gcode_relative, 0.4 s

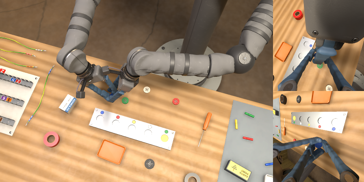R 678 -105 82, -8 51 -86, 52 -71 -47, 28. L 677 -103 82, 40 -31 -86, -85 -49 -21, 29. Camera 945 208 1147, -29 -21 -93, -55 83 -1

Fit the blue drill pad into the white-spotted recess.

T1 G91 G1 X0.0 Y0.0 Z0.0 A0.0 B0.0 C0.0 S62.0
T2 G91 G1 X-0.1 Y0.3 Z-0.4 A0.0 B0.0 C0.0 S24.8
